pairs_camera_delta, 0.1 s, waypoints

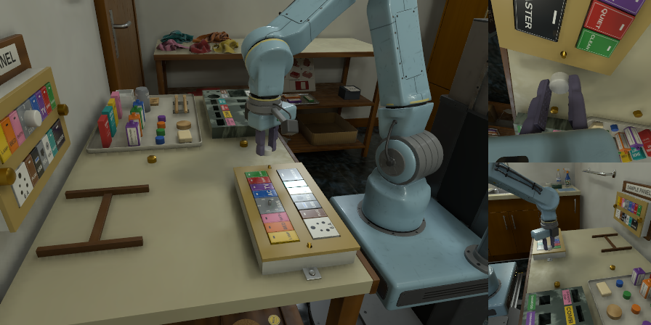R 39 -29 702, -2 87 49, -76 31 -57, 23. Camera 388, 2 -87 -48

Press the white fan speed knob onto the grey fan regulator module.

position x=-2 y=+43 z=-80 rotation rx=+0.0 ry=-0.7 rz=-0.1 grip=-10
